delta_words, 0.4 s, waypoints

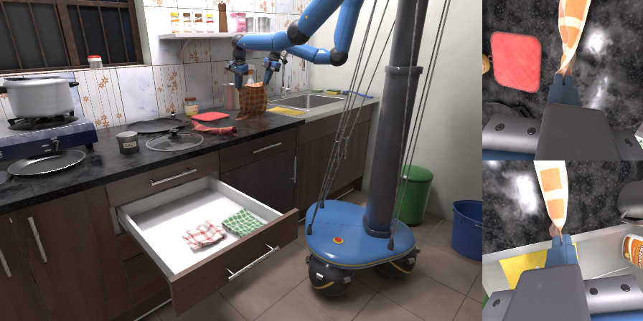R 136 191 1681, -33 94 8, -65 -29 70, 2. L -20 191 1537, -5 94 32, 65 28 -71, 2. Base. Camera 1182, -1 37 93, 100 4 0

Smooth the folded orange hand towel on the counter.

R right 38 down 50 near 39 tipnear 1 cw 1 tipright 2 close 1 L right 39 down 50 near 38 tipnear 2 tipright 1 close 2 B500500500
